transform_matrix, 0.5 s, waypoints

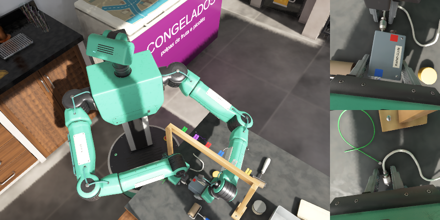R 476 119 814, -4 8 -100, -52 85 9, 27. L 564 195 825, -43 -26 -87, -52 86 0, 72. Base. Camera 939 -44 2047, -58 15 -80, 32 94 -6
right matrix: -0.856 -0.516 -0.043 0.476 -0.518 0.852 0.076 0.119 -0.003 0.087 -0.996 0.814; gripper: 0.027
left matrix: -0.742 -0.517 -0.427 0.564 -0.447 0.856 -0.260 0.195 0.500 -0.002 -0.866 0.825; gripper: 0.072
base: 0.000 0.000 0.000

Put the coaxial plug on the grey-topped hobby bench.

right matrix: -0.856 -0.515 -0.047 0.479 -0.517 0.852 0.079 0.115 0.000 0.092 -0.996 0.819; gripper: 0.032
left matrix: -0.760 -0.516 -0.396 0.565 -0.422 0.854 -0.303 0.195 0.494 -0.063 -0.867 0.829; gripper: 0.093
